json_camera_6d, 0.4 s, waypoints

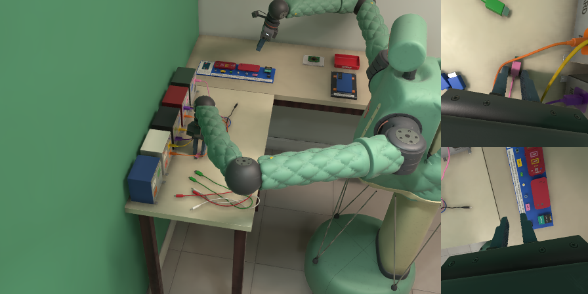R 182 -469 2219, -35 64 68, 18 -67 72, 23. L -89 21 1961, -13 86 49, -90 -30 31, 24. Base. Camera 1366, 1 -73 -68
{"right": {"position": [0.182, -0.469, 2.219], "rotation": [-0.920, -0.376, -0.113, 0.184, -0.667, 0.722], "gripper": 0.023}, "left": {"position": [-0.089, 0.021, 1.961], "rotation": [-0.413, 0.401, -0.818, -0.902, -0.303, 0.306], "gripper": 0.024}, "base": [0.000, 0.000, 0.000]}

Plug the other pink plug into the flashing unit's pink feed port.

{"right": {"position": [0.182, -0.469, 2.219], "rotation": [-0.920, -0.376, -0.114, 0.184, -0.668, 0.721], "gripper": 0.023}, "left": {"position": [-0.089, 0.022, 1.961], "rotation": [-0.412, 0.402, -0.818, -0.903, -0.299, 0.308], "gripper": 0.000}, "base": [0.000, 0.000, 0.000]}
